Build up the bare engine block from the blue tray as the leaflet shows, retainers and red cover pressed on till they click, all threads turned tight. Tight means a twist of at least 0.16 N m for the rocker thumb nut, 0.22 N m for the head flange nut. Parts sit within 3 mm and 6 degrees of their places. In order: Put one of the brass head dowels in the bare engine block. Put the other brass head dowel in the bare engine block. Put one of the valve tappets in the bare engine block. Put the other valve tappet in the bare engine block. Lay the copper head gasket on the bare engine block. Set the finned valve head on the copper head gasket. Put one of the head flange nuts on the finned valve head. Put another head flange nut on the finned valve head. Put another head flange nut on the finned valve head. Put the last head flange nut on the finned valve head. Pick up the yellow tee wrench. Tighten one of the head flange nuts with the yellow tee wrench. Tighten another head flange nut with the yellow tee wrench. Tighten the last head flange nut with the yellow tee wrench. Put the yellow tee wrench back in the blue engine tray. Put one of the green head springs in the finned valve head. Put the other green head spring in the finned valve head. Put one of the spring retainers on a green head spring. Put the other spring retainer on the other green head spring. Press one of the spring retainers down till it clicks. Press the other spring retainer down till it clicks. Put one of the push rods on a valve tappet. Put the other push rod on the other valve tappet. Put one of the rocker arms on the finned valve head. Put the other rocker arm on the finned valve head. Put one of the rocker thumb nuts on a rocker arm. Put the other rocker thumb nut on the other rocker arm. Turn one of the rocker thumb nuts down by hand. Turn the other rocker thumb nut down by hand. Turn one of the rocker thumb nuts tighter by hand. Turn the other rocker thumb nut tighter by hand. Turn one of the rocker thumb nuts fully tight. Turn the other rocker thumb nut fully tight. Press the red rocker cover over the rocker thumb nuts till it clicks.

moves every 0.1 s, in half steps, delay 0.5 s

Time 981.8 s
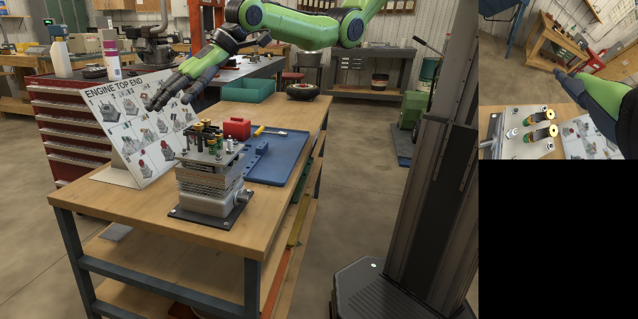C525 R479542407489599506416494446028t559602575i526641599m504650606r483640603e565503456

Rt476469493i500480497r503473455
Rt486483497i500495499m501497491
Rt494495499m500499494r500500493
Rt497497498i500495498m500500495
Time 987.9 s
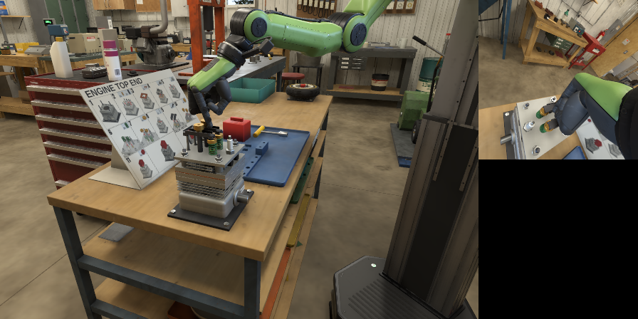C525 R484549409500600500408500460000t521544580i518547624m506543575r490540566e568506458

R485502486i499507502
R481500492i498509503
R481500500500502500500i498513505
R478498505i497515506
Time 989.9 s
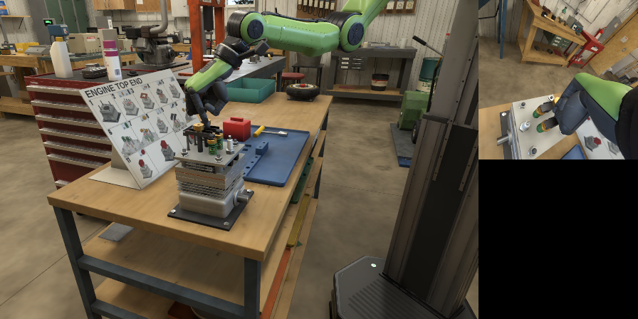C525 R482550410500600500408500461000t521544580i518544623m506543575r490540566e566504458

R479500498501502502500i498509503
R479500507i498510504
R485500511500502500500i498510503
R490500514500502500500i498510503
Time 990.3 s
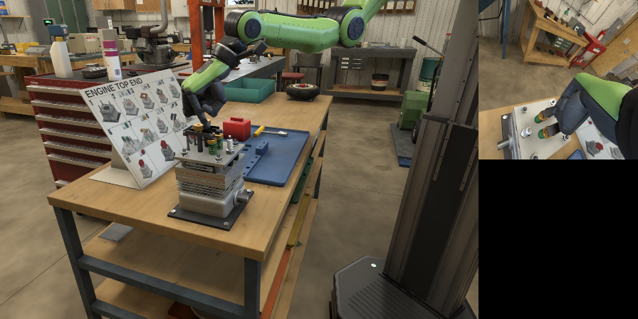C525 R481550406501600500409501459000t521543580i519540621m506543575r490540566e564501455

Ri498509502
Ri499503501
R502500499i500499500
Ri501494499
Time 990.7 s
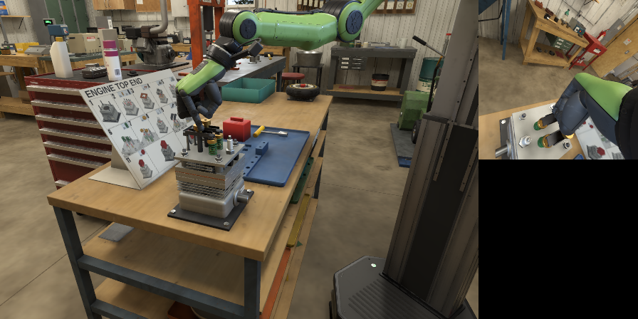C525 R478550404500600500409500459000t521544580i518546624m506543575r490540566e562498453

R499500490500498500500i500495499
R491498480500496500500i501495499
R501496477500494500500i500496499
R524496482500492500500i501496499
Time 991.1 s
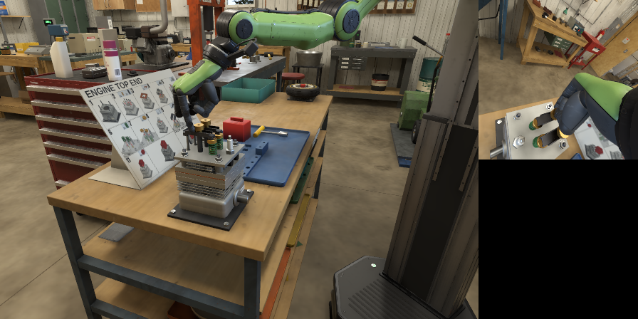C525 R477550406500600500408500460000t521544580i516557627m506543575r490540566e562498454

R539498498
R542496520500500500500
R534498527500504500500i500499500
R516502518
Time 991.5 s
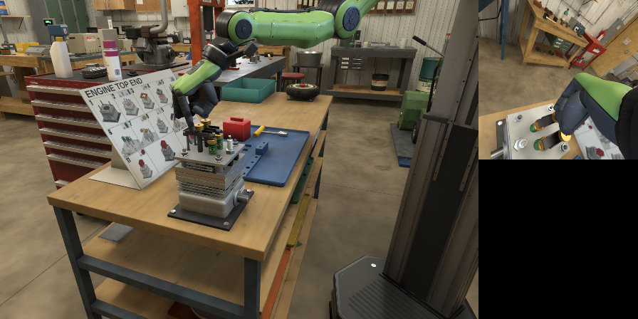C525 R476550404500600500409500459000t521544580i516552626m506543575r490540566e561496453

R503502503
hold
hold
hold
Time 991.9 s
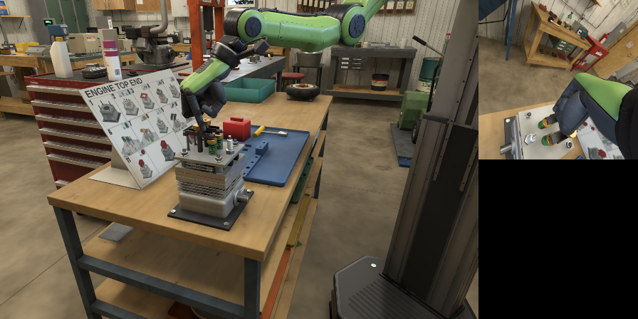C525 R483549403500600500410500456000t521544580i517549625m506543575r490540566e566502454

hold
hold
hold
hold
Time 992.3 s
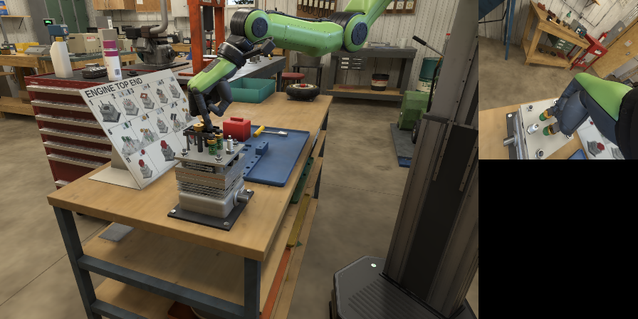C525 R485549406500600500410500457000t521544580i517548625m506543575r490540566e568505456

R495500518500506500500
R491502532500510500500
R485504524
R480502502
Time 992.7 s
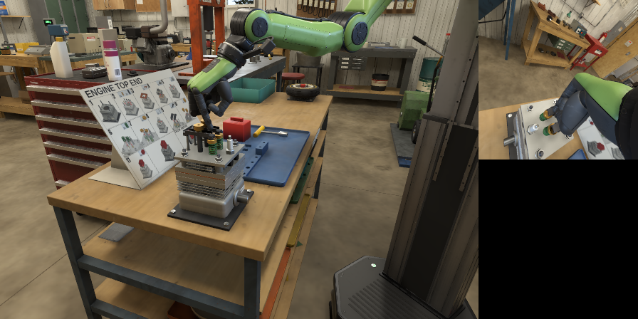C525 R485549406500600500410500457000t521544580i517548625m506543575r490540566e568505456

R485500486500498500500i500499500
R492500482500496500500
R493500479
R490500482498496501500
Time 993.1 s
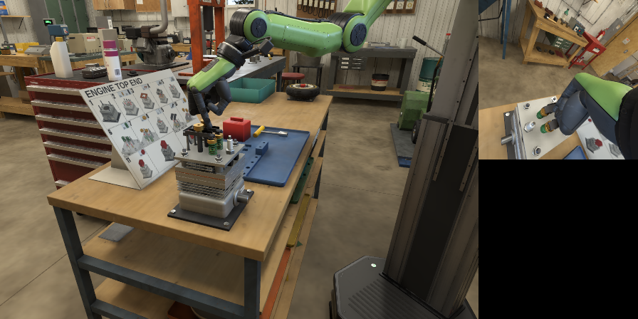C525 R483550410500600500408500461000t521544580i517548625m506543575r490540566e567505458

R485500486
R478500490i499507503
R477500499500502500500i498508503
R478500505i498510503
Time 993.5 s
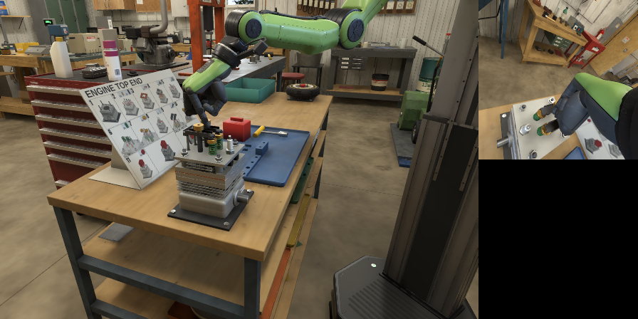C525 R481550408501600500408501460000t521544580i518542622m506543575r490540566e565503457

R480498498501500502500i498511504
R484498490501496502500i498510503
R506498486500494500500i498508502
R533496485500494500500i500499500
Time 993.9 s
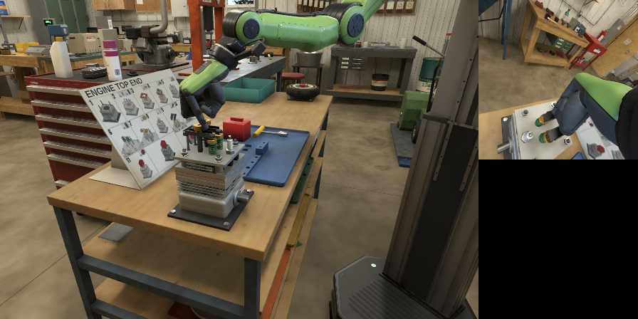C525 R480550405500600500409500458000t521543581i518542622m506543575r490540566e563500454

R545496504i501497499
R542498526500502500500i501497499
R520502542500508500500i500498499
R499506542500510500500i500499500
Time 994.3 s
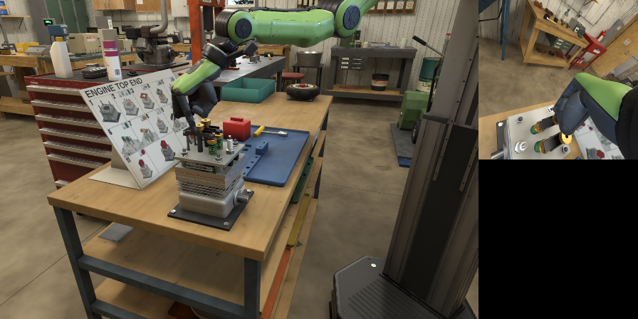C525 R476550403500600500409500458000t521544580i517551626m506543575r490540566e561496452

R484506522i500499500
R480504498
R486500483
R494498481500498500500i499504501
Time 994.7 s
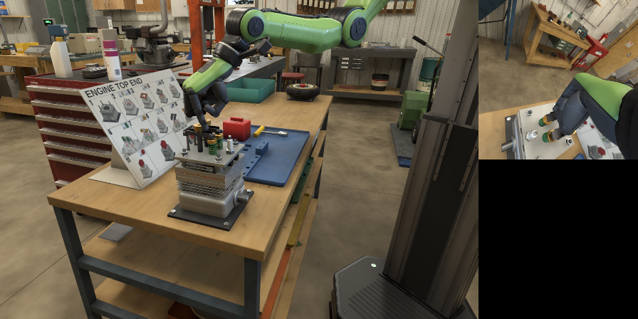C525 R484549404500600500410500457000t521544580i517549625m506543575r490540566e567504455

R493498479500496500500i499505502
R488500481
R482498485
R481498492i499507503
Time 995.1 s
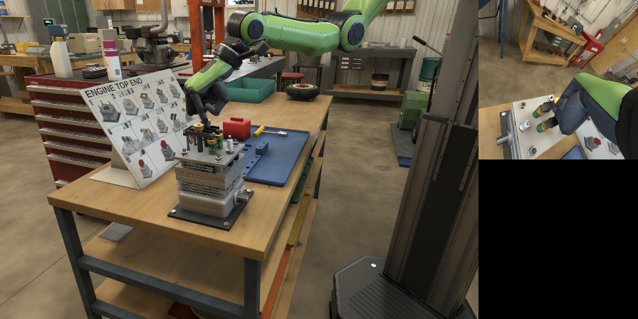C525 R482550410500600500408500461000t521544580i518544623m506543575r490540566e567504458

R479498500i498509503
R478498505501502502500i498510503
R479498498501500502500
R482498489500496500500i498509503
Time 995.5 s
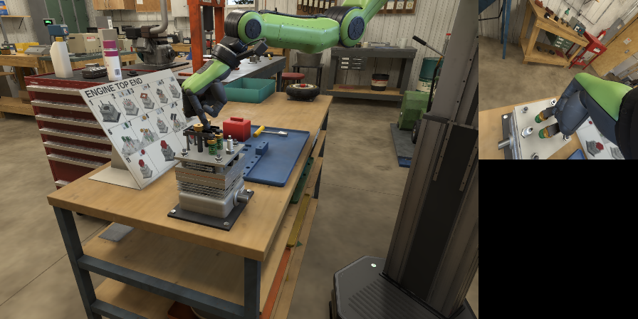C525 R481550406501600500409501459000t521543581i518541622m506543575r490540566e564501455

R506498486500494500500i498509503
R533496485500494500500i500503501
R546498506i500497499
R542496526500502500500i501496499
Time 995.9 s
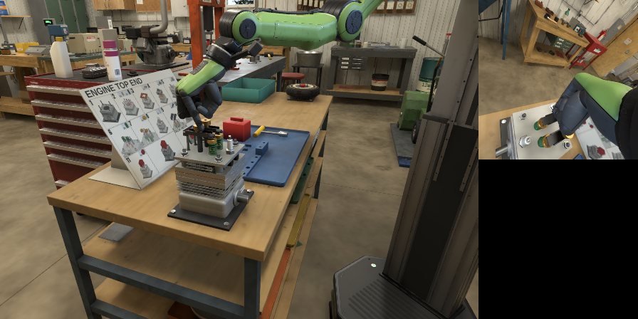C525 R478550404500600500409500459000t521543580i518545624m506543575r490540566e561497453

R522502541500508500500
R498504540500510500500
R482506523500508500500i500499500
R479504498
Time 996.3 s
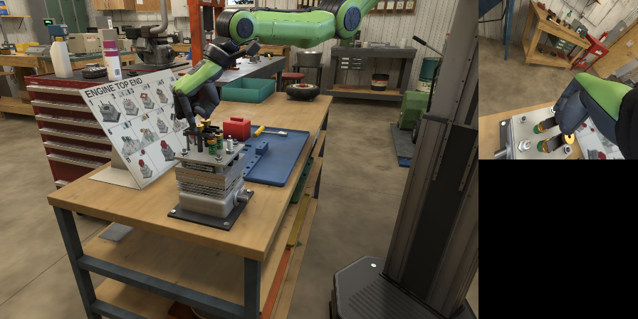C525 R479550402501600500410501456000t521544580i516552626m506543575r490540566e563498452

R487500485500498500500
R494498481500496500500i499503501
R493498479500496500500i499505502
R490500482500496500500i499506502
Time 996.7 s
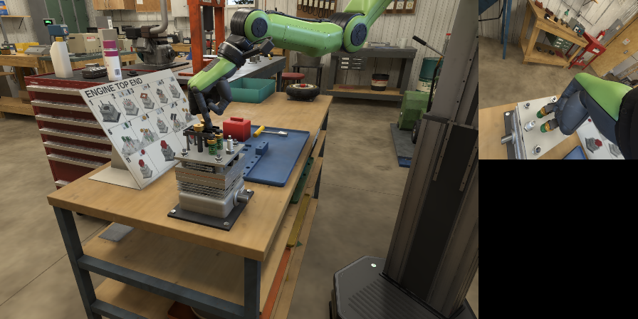C525 R484550409500600500408500460000t521544580i517549625m506543575r490540566e568506458

R485500486
R480500490i499508503
R477500499499502503500i499508503
R480500509i498508503
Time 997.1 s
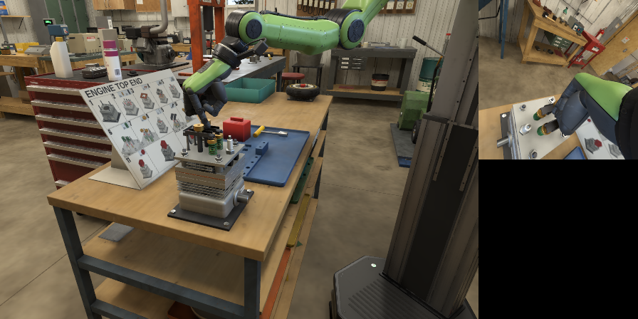C525 R481550408500600500408500460000t521544580i518542622m506543575r490540566e566503457

R487500511500502500500i498509503
R492500513i498510503
hold
Ri499503501
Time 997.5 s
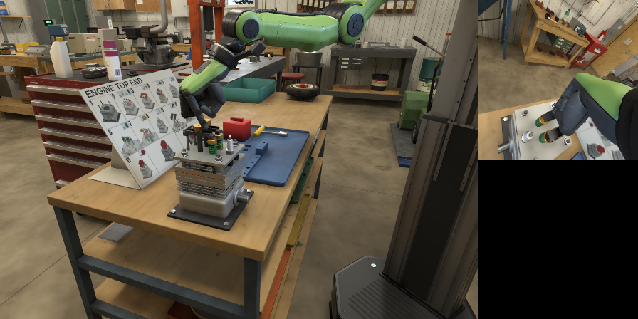C525 R479550404501600500409500458000t521543581i518544623m506543575r490540566e563499454

R501500497i500498499
R495500485500496500500i500496499
R494498475500494500500i500496499
R512496477500494500500i500497499
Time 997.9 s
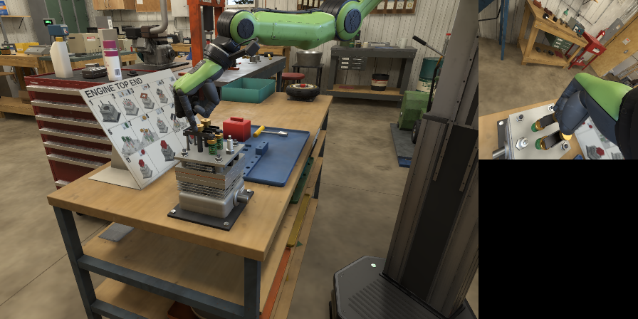C525 R477550405500600500408500460000t521544580i516555626m506543575r490540566e562498454

R532494488500494500500i501497499
R543498511500498500500i501497499
R539498530500502500500
R522502541500508500500i500499500
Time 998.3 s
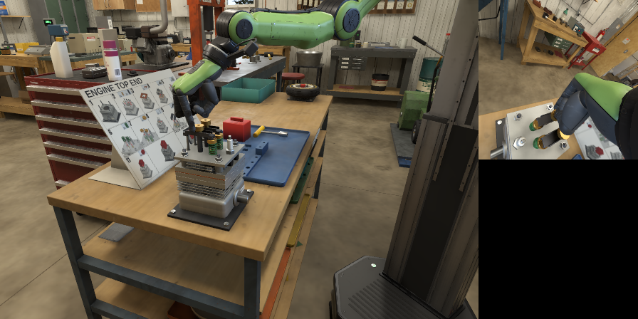C525 R476550404500600500409500459000t521544580i516552626m506543575r490540566e560495452

R500504538500510500500
R483506520
R479504498
R488500487
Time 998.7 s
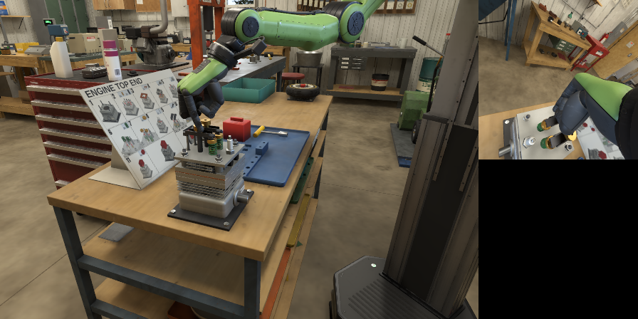C525 R483549404500600500410500456000t521544580i517549625m506543575r490540566e567504455

R495498483500498500500
R493500479500496500500
R488500481i499506502
R482500485
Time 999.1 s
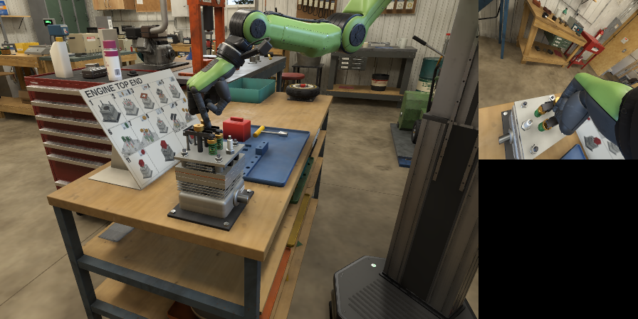C525 R482550410500600500408500461000t521544580i518546624m506543575r490540566e566504458

R481498492i498510504
R479498500i498511504
R480500509501502502500i498508503
R485500511i498509503
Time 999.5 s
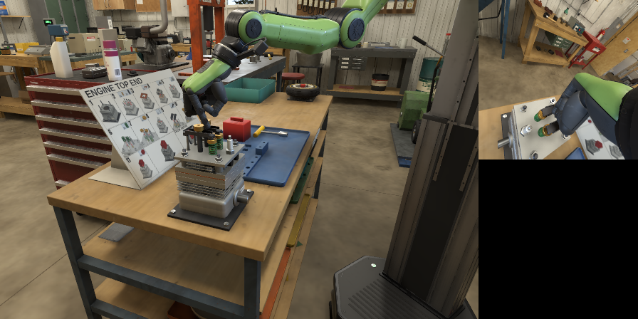C525 R481550407501600500409501459000t521544580i518542622m506543575r490540566e565501455

R492500513500502500500i498507502
Ri499505501
hold
R501500497
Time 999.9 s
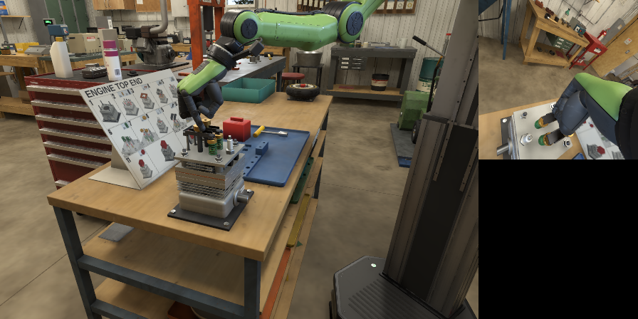C525 R479550404501600500409500459000t521544580i518546624m506543575r490540566e562498453

R496502487500498500500i500499500
R491500478500496500500i500498500
R490490482500496500500i501495499
R496482493i501494498
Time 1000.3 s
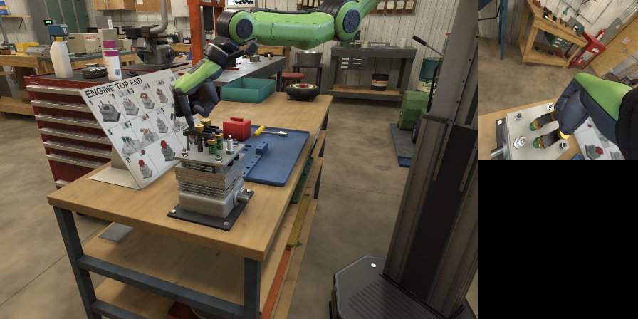C525 R477550406500600500408500460000t521544580i516556627m506543575r490540566e562498454

R501476502
R506474513500502500500
R513482542500510500500i500499500
R523492572500516500500i500498500
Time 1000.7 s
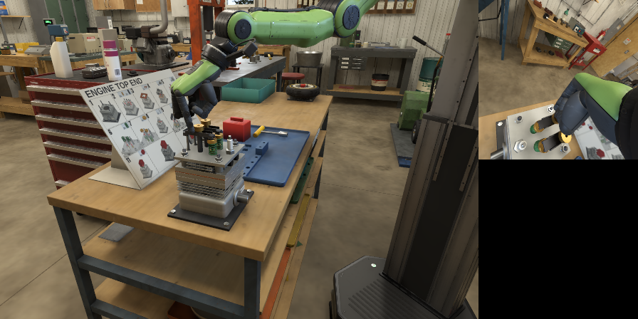C525 R476550403501600500409500458000t521544580i516553626m506543575r490540566e559494451

R527500586500520500500i500499500
R526504582500520500500
R516504551500514500500i500501500
R505502517
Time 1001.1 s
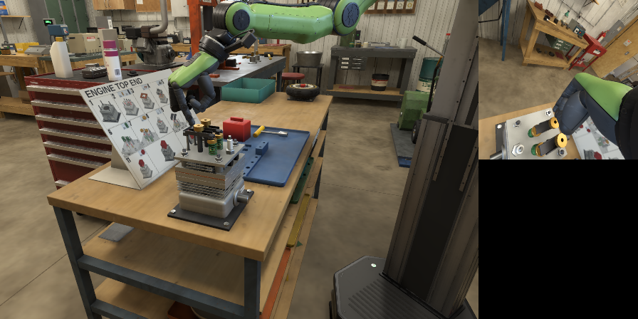C525 R476545404500600500409500459000t521544580i517548624m506543575r490540566e560495452

hold
Ri500502501
Ri500502501
hold
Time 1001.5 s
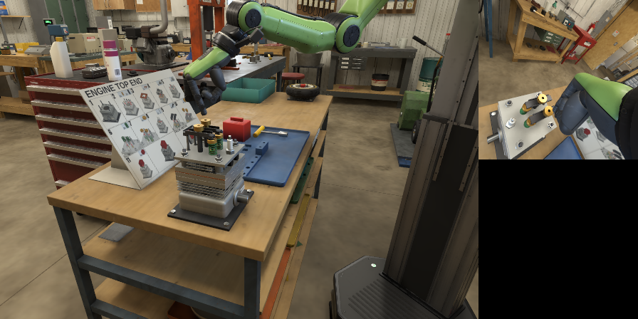C525 R481545422500600500404500472000t521544580i517547624m506543575r490540566e568508466

R501500502
hold
hold
hold
